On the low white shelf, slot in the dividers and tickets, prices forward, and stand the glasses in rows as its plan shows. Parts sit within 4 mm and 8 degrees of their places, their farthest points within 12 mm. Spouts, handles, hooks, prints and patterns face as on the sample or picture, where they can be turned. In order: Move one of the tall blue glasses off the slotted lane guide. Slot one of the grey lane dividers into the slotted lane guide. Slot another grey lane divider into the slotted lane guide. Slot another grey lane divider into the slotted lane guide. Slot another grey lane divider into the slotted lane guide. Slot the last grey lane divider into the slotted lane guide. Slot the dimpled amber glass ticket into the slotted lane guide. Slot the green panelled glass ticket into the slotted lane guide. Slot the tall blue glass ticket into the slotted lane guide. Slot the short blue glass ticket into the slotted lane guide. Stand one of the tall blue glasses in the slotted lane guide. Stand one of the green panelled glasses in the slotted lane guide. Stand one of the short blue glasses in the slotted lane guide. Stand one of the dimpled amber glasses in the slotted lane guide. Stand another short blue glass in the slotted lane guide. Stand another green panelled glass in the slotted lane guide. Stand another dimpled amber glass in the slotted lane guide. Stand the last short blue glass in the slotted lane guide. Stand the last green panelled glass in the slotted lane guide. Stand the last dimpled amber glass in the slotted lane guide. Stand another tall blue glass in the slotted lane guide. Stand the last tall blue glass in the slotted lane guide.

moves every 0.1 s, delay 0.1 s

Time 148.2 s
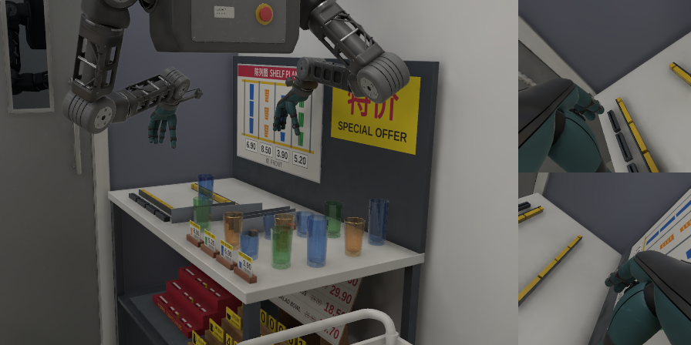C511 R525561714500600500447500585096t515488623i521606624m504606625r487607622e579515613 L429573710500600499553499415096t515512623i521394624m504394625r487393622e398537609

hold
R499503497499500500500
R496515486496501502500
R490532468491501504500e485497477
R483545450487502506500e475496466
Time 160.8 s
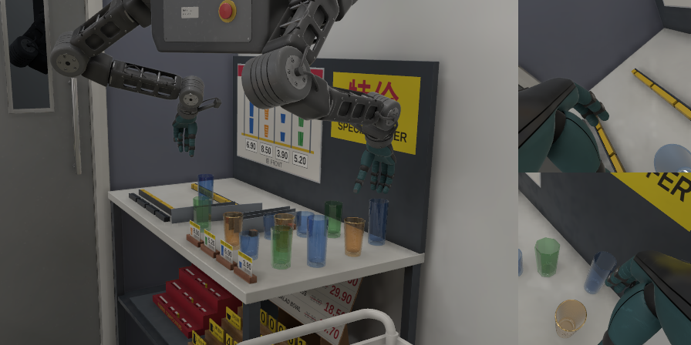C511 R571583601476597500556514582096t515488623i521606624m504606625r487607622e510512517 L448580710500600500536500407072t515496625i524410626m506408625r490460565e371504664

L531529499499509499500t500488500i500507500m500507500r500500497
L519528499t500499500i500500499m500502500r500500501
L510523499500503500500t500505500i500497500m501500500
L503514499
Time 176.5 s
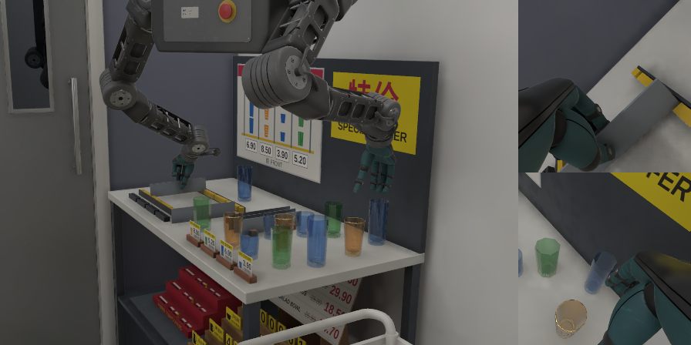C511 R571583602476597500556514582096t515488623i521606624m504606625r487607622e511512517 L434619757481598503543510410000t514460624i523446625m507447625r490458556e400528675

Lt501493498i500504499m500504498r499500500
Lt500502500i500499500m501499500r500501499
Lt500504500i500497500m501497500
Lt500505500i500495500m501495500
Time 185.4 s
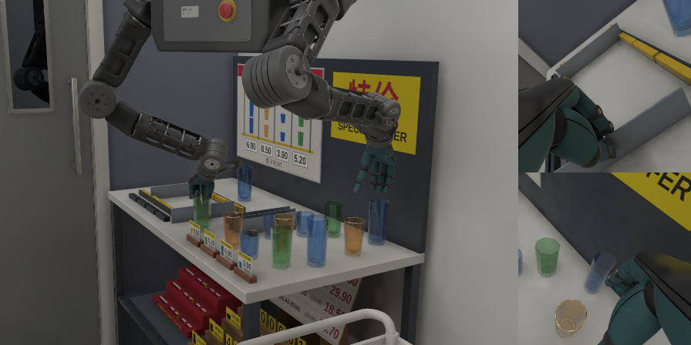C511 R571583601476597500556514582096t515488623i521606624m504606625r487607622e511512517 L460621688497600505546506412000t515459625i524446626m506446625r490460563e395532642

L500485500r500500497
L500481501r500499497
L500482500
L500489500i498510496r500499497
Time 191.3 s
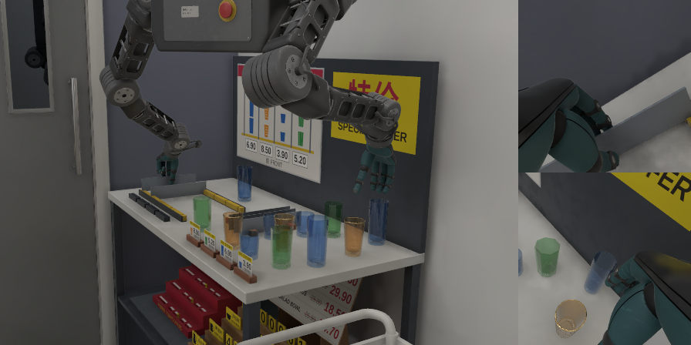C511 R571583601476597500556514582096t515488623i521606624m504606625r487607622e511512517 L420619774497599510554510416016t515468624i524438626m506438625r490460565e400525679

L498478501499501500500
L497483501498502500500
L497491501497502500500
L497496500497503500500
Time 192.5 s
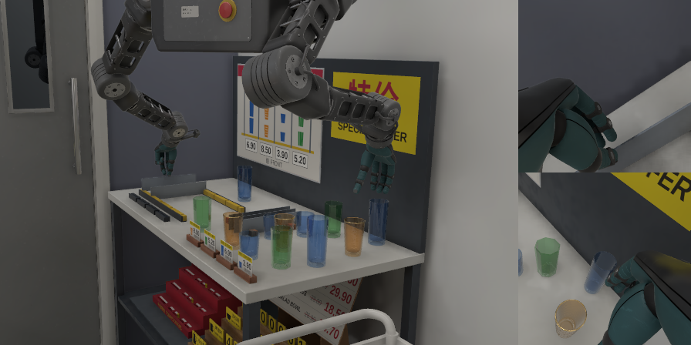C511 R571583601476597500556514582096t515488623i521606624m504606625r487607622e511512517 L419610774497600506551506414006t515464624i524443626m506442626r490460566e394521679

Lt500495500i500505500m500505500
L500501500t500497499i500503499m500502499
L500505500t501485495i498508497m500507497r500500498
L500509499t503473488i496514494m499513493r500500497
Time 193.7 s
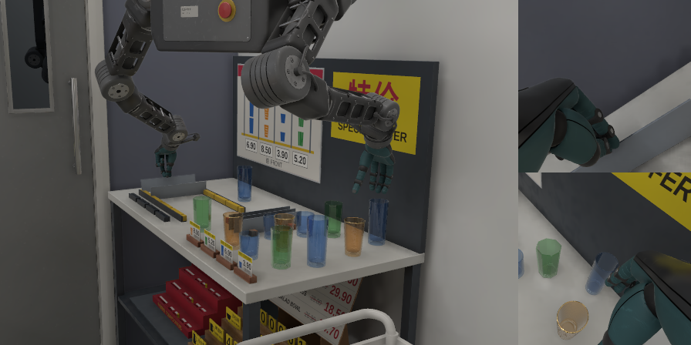C511 R570583602476597500556514582096t515488623i521606624m504606625r487607622e511512517 L418613777496600508551509414000t513453622i523452625m505449624r490459558e397523680

L503502496500500500500m500516491r500499498
hold
L502503499r500499499
Lt506474486i496515493
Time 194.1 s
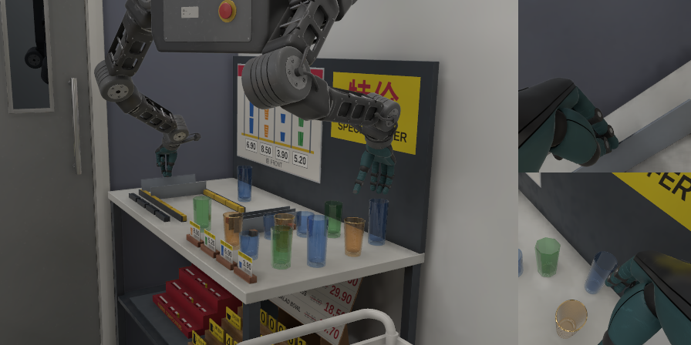C511 R571583601476597500556514581096t515488623i521606624m504606625r487607622e511512517 L419613776495600508551509414000t513452622i523452625m505449625r490458556e396523680

Lt505479489i497512494m500513493r500499500
L503503498499500499500t504484492i497510495m500511494r500500501
L505500496498500498500t504483492r500500502
L507499494498501498500t505482491m501512494
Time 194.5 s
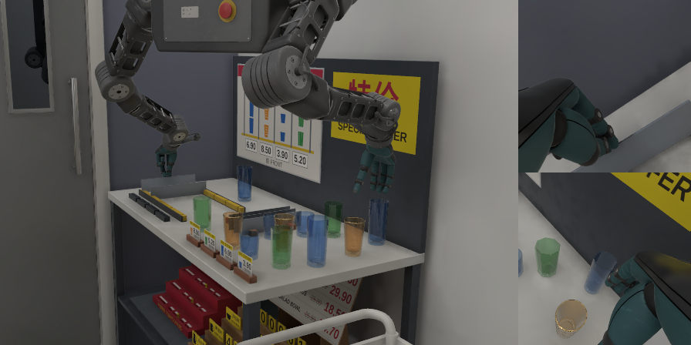C511 R571583602476597500556514582096t515488623i521606624m504606625r487607622e511512517 L419613776496600508551509414000t513452622i522452625m504448625r490457556e396523680

L505503495t504481490i498512494
L502509498499500499500t504480490i497513494m499513493
L502514498
L502519495t504485493i498509496m501510494
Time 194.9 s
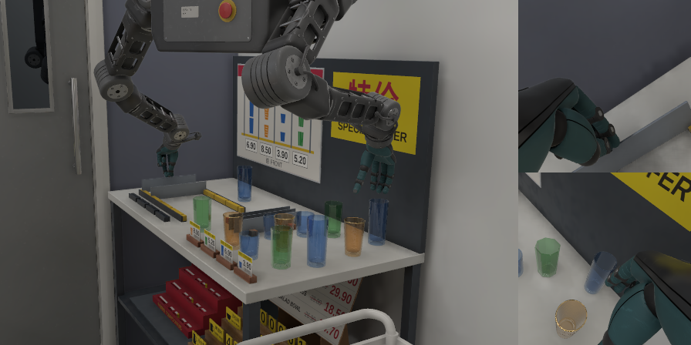C511 R571583602476597500556514582096t515488623i521606624m504606625r487607622e511512517 L420612775497600506550507414000t513452622i523452625m504449625r490457557e396522680

L501523490t507486494m504510495r500501501
L502526489t506492497i502506498m504508497
L505531489t503497499i500503499m501506498r500501502
L505534488t503499500i499502499m501504499r500501503
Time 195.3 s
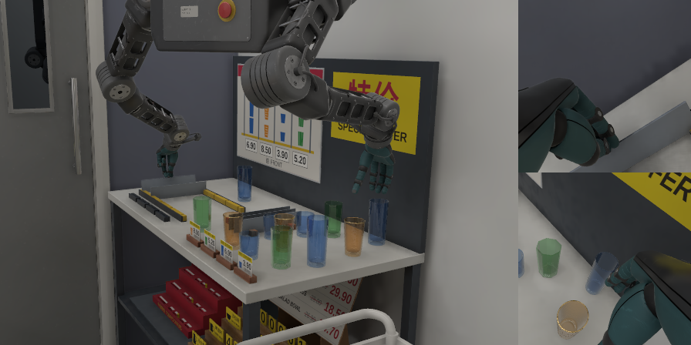C511 R570583602476597500556514582096t515488623i521606624m504606625r487607622e511512517 L420613776497600507551508414000t513452622i523452625m505448625r490458558e398523680

L503502497500500500500t504498500m500506498
hold
Lt503496499i499504499m500507497
Lt502498500i499502500m500505498
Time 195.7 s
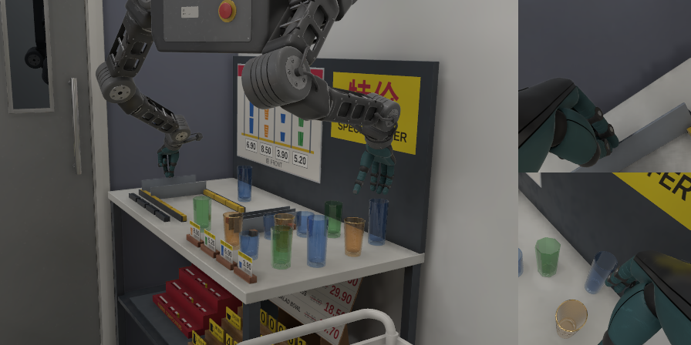C511 R571583601476597500556514581096t515488623i521606624m504606625r487607622e511512517 L421613776496600507551508414000t514453622i523451625m506447626r490459561e398524680

Lr500500501
L500503498
L498500496499500499500i500503498
L496499493498501499500i500503499r500500501
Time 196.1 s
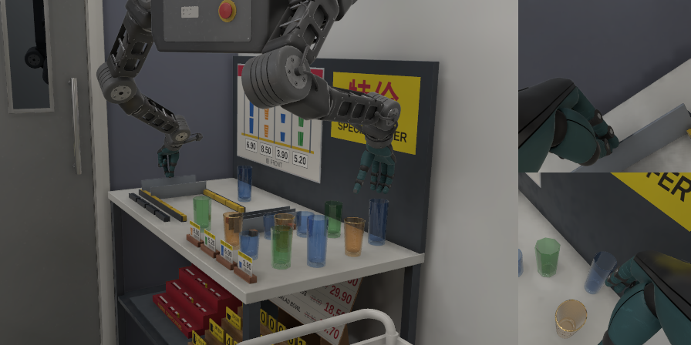C511 R571583602476597500556514582096t515488623i521606624m504606625r487607622e511512517 L421613776497600507551508414000t513453623i523451625m506447626r490459562e398524680

L497503494
L498508496
L502513497
L502518495t502497499m499506497
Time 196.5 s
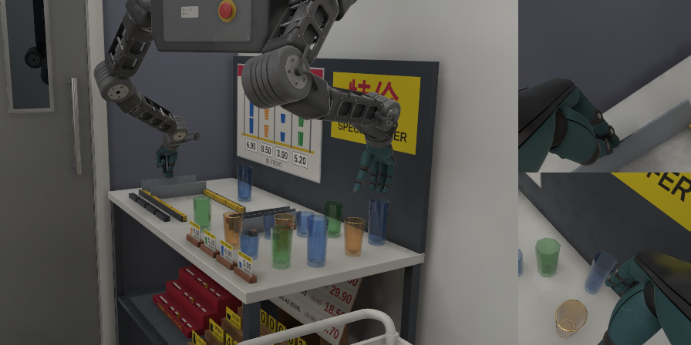C511 R571583602476597500556514582096t515488623i521606624m504606625r487607622e511512517 L420613775498600506550506414000t514453623i524452625m506447626r490459563e396523679

L503523493
L503527490
L503532489
L503535488
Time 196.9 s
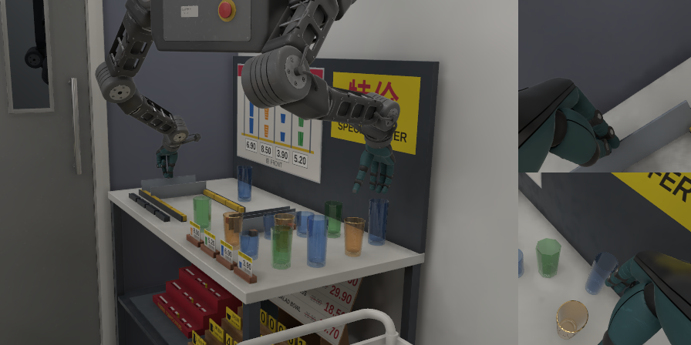C511 R570583602476597500556514582096t515488623i521606624m504606625r487607622e511512517 L420614776497600507550508414000t512453622i524452625m506447626r490459563e397524679

L502502497500500500500t504496500i499503499
L502502496
Lt503494498i498504498m500508496r500500499
Lt502496498i499503499m500507497
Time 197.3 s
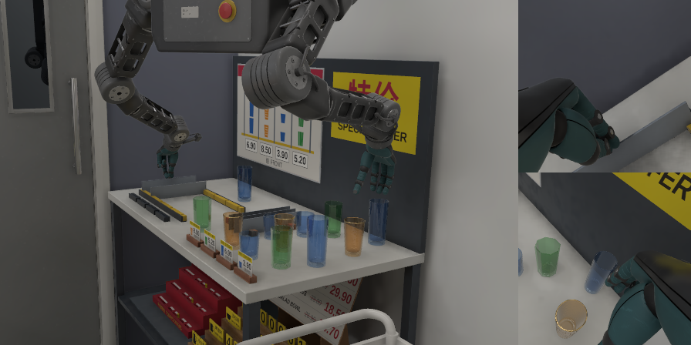C511 R571583601476597500556514581096t515488623i521606624m504606625r487607622e511512517 L421614775497600507550508414000t514453623i524452625m506447626r490459563e397524679

Lt502497499m500506497
L501502500
L506499502499500500500i499502499
L512497505498500500500i499502499r500500501
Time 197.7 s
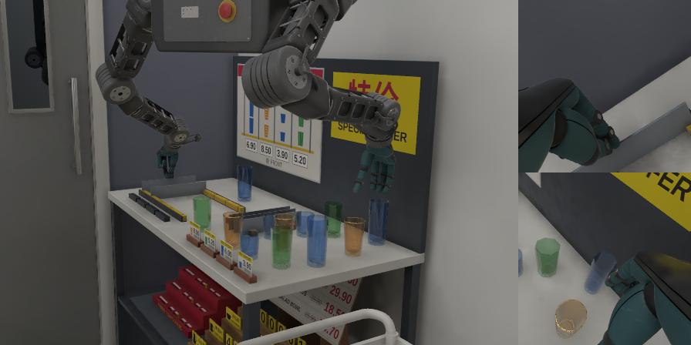C511 R571583602476597500556514582096t515488623i521606624m504606625r487607622e511512517 L421614776497600508550508414000t513453623i524453625m506447626r490459562e397524679

L512501505
L506507502t502500500i500499500m500504498
L501512499t502499500m500504498
L502516496t502496499i499502500m500505498
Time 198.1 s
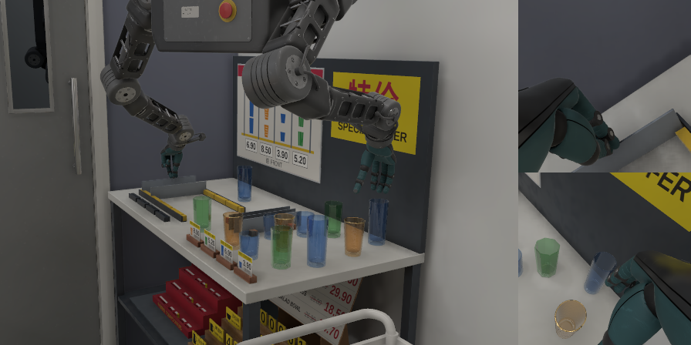C511 R571583602476597500556514582096t515488623i521606624m504606625r487607622e511512517 L424614777497600506550507414000t513454623i524453624m506448626r490459563e401525681

L502521494
L502525492
L502530490t504496499i499503499m500507497
L502532490t504495499m500508496
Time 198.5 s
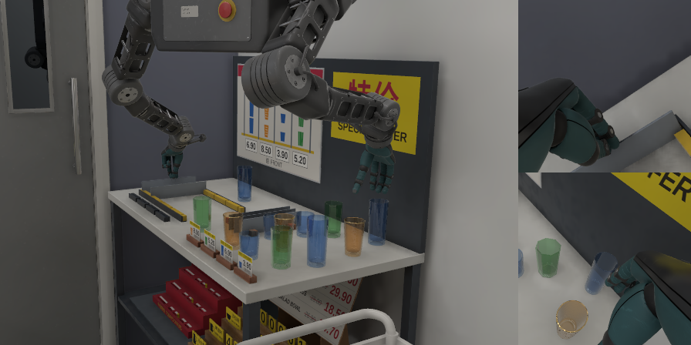C511 R570583602476597500556514582096t515488623i521606624m504606625r487607622e511512517 L424615778497600507550507414000t512453622i523452625m506446627r490459563e402526681

L502502497500500500500t505493498i499504498r500500499
L502502497t505492498m499509495
Lt504491497i498505498m499510495
Lt503492497r500500499
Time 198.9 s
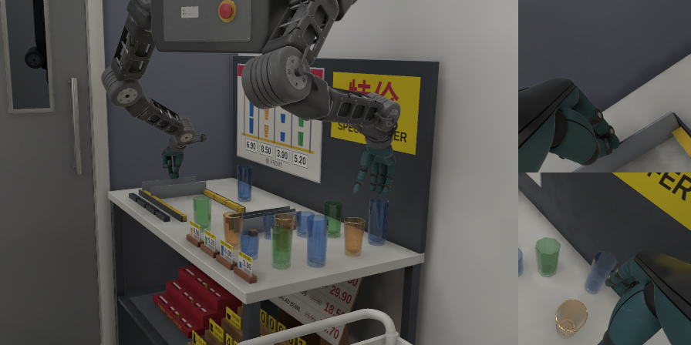C511 R571583601476597500556514581096t515488623i521606624m504606625r487607622e511512517 L425615778497600507551508414000t513453623i524452625m507446627r490459562e402526681

Lt503491497
Lt504490496i498506498m499510495
L502497497t504489495m499511494r500500499
L503489496t504488495i498507497
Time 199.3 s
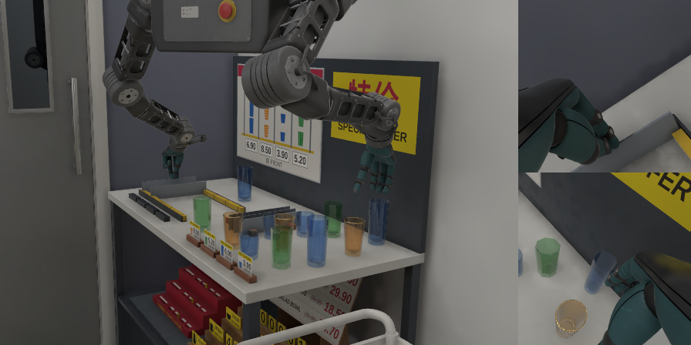C511 R571583602476597500556514582096t515488623i521606624m504606625r487607622e511512517 L425615778497600507551508414000t513453623i523452625m506446627r490459561e402526681

L509484488t503492497i499504498m500508495
L516483477t503503500i501493502m500501497r500500503
L526489464t502513501i501487501m500493498r500501505e487499484
L532493456t502515501i502486501m500492499r500501505
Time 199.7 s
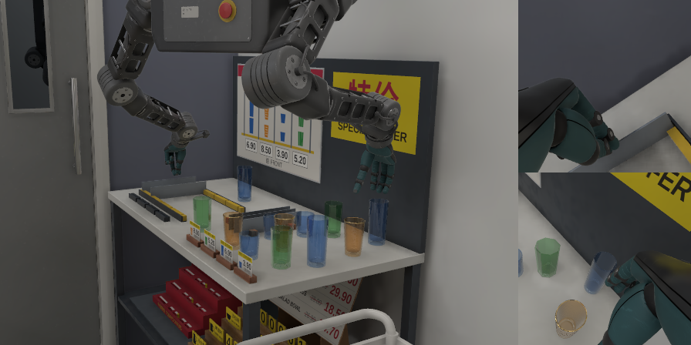C511 R571583602476597500556514582096t515488623i521606624m504606625r487607622e511512517 L429610773497600507550508414000t513454623i523453624m507446626r490459561e398525678

L534496453t502513502i501489500m500494500
L535497452499500500500i500494500
L535499452
L536499452e504510482
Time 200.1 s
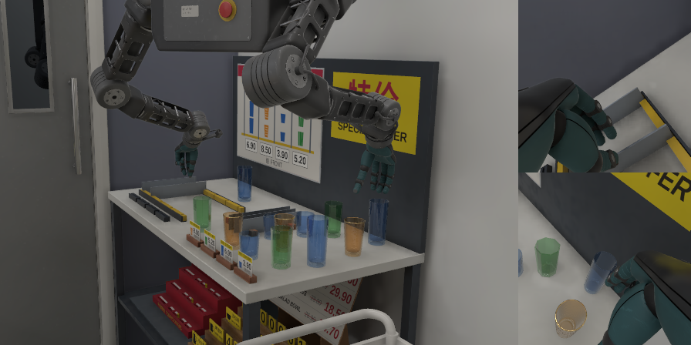C511 R571583601476597500556514582096t515488623i521606624m504606625r487607622e511512517 L442607755497600507550508414014t515468624i524439626m507439625r490460566e396527669

L536500452e506510483
L536500452e509511482
L535501452e512512481
L535501452e514512481
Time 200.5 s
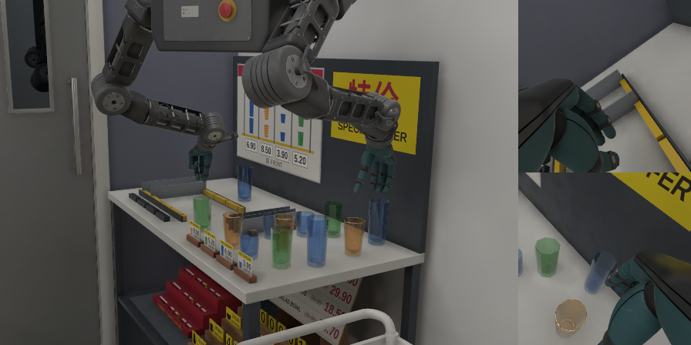C511 R571583602476597500556514582096t515488623i521606624m504606625r487607622e511512517 L456607736497600507550507414015t515469624i524438625m507438625r490460566e398531662

L535501452e516512481
L536500453e518513481
L536500452499500500500e520512480
L535500452e521512480
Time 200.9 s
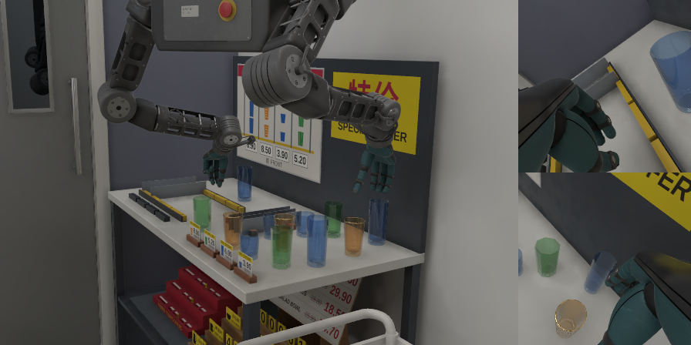C511 R571583602476597500556514582096t515488623i521606624m504606625r487607622e511512517 L470607717497600507550507414015t515469624i524438625m507438625r490460566e404536654

L535500452e523510480
L535501452e524510480
L536502452e526509480
L536503452
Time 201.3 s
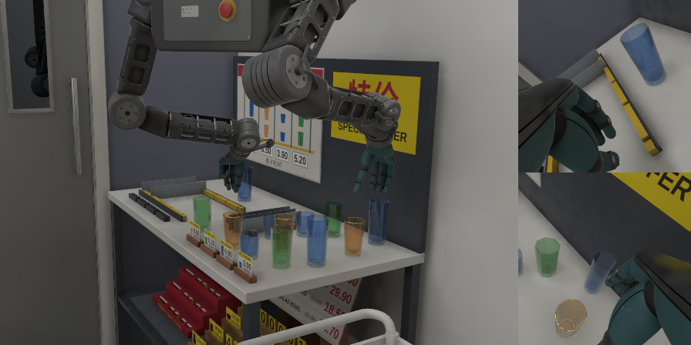C511 R571583601476597500556514582096t515488623i521606624m504606625r487607622e511512517 L484607698497600506550507414015t515469624i524438625m507438625r490460566e413541647

L535505452
L534507454
L528510462
L520511474
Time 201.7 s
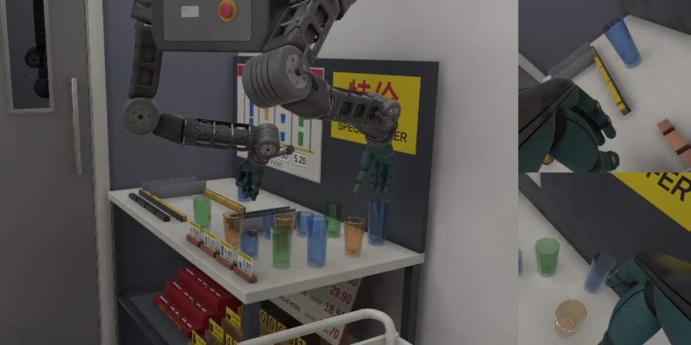C511 R571583601476597500556514582096t515488623i521606624m504606625r487607622e511512517 L499609679497600506550507414015t515469624i524438625m507438625r490460566e425543638

L509509486
L503505495
hold
hold
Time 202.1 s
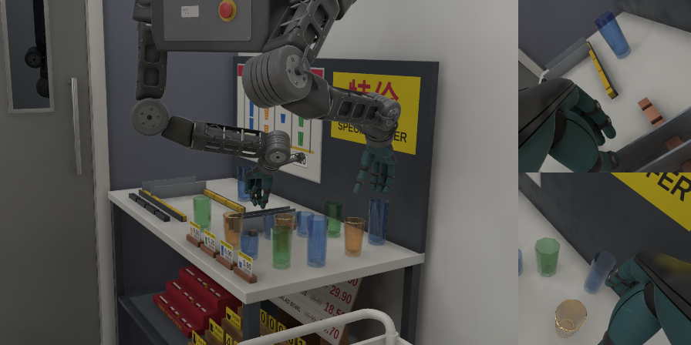C511 R571583601476597500556514582096t515488623i521606624m504606625r487607622e511512517 L504612671497600506550507414015t515469624i524438625m507438625r490460566e431544634

hold
L500508501499501500500
L500515502e503500505
L500519502e505501505
L500517501e505501504
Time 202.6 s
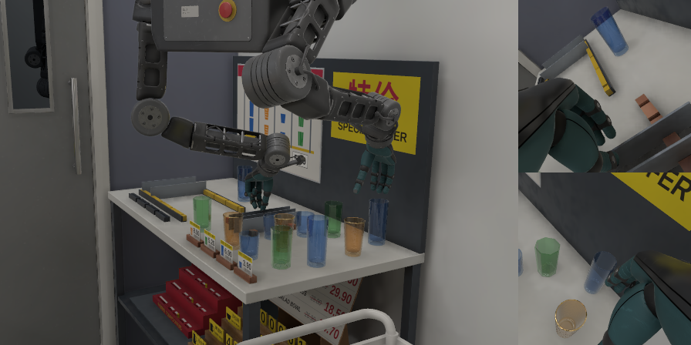C511 R571583601476597500556514582096t515488623i521606624m504606625r487607622e511512517 L504615672497600505549506413015t515469624i524438625m507438625r490460566e431544635

L500512499
hold
hold
Lt500495500i500505500m500505500
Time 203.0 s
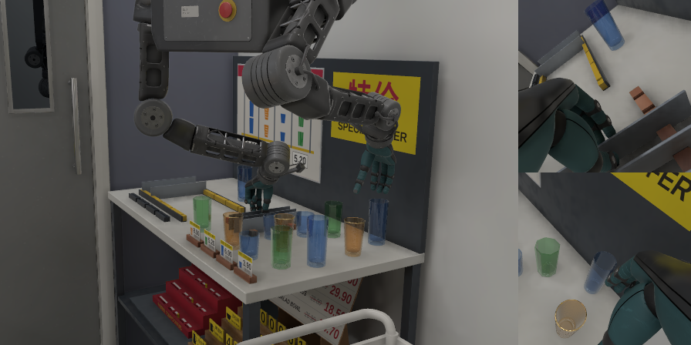C511 R571583601476597500556514582096t515488623i521606624m504606625r487607622e511512517 L504620672497600505549506413015t515469624i524438625m507438625r490460566e432544636

hold
Lt500495500i500506500m500505500
Lt500496500i500506500m500505500
Lt500496500i500506500m500505500
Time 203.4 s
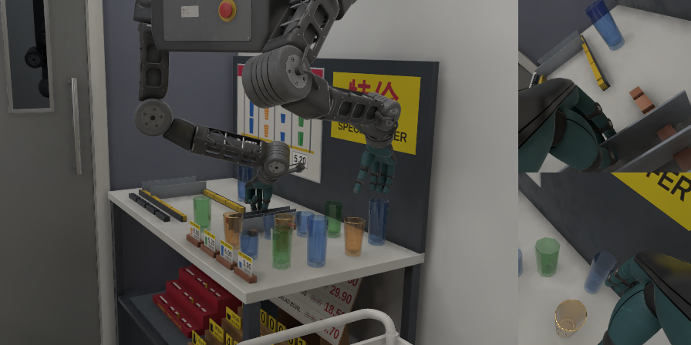C511 R571583601476597500556514582096t515488623i521606624m504606625r487607622e511512517 L504620672497600505549506413005t515463624i524444626m507444625r490460566e432544636

Lt500496500m500505500
Lt500497499i499503499m500501499
Lt501490497i498505498m499503498r500500498
Lt501484493i498507496m499506496r500500497
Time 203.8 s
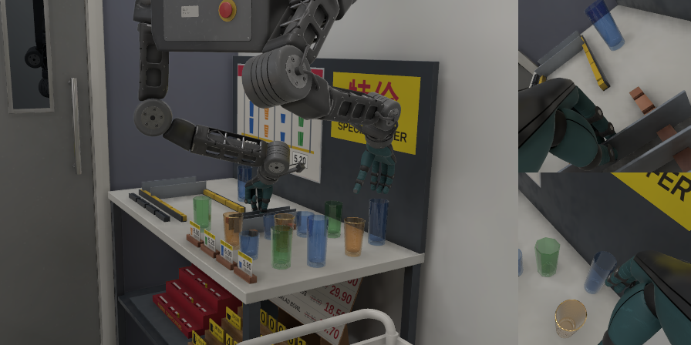C511 R571583601476597500556514582096t515488623i521606624m504606625r487607622e511512517 L504620672497600505549506413000t515462625i524447626m507447625r490460566e432544636

Lt502483493i498508496m499507496r500500497
L500499500t502483493i498509496m499508496r500500497
L500493500t502484494r500500497
L500486500r500500497
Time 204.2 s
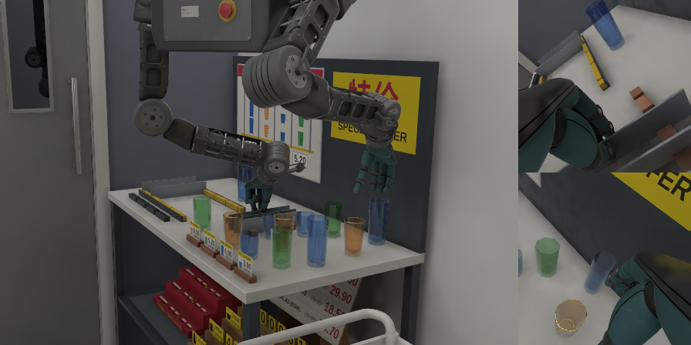C511 R571583601476597500556514582096t515488623i521606624m504606625r487607622e511512517 L504619672497600505549506413000t515460624i524448625m506447625r490460562e432544636

L500481500r500500497
L500482500
L500489500r500499498
L500496500
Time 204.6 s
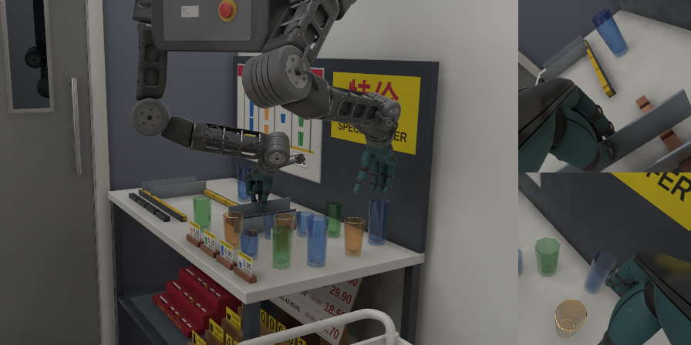C511 R571583601476597500556514582096t515488623i521606624m504606625r487607622e511512517 L504613672497600505549506413000t515460624i524448625m506447625r490460559e430544635

hold
Lr500499498
hold
L497496504
L491491510t501484494r500499499
L480488521
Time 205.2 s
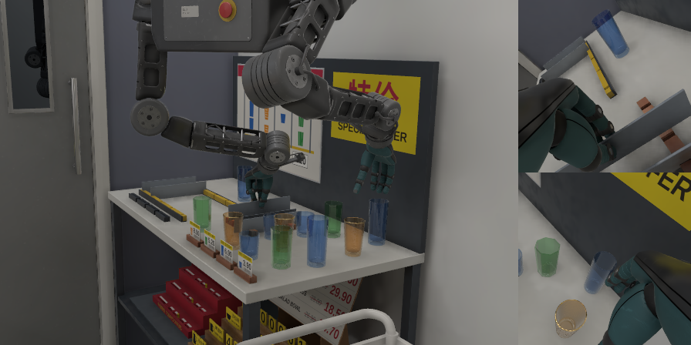C511 R571583601476597500556514582096t515488623i521606624m504606625r487607622e511512517 L504612672497600505549506413000t515460624i524448625m506447625r490458556e430544635

L468489533500499501500e472496515
L461491542e466494520
L458494545e465492521
L458496544e466490519
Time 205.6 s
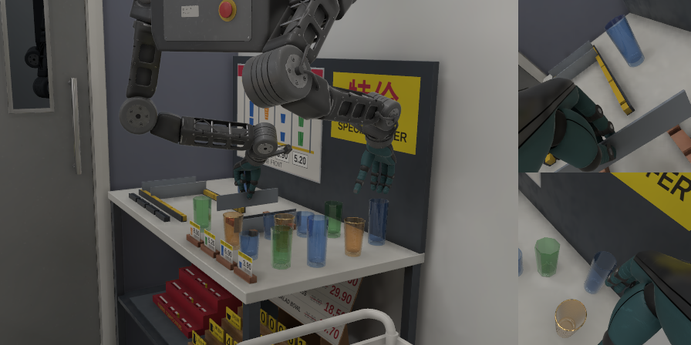C511 R571583601476597500556514582096t515488623i521606624m504606625r487607622e511512517 L493608684496600505550506414000t515460624i524448625m506447625r490457555e420542640

L458498544501500501500e468489518
L459498545e470487518
L458499545e471486518
L458500544e472485518
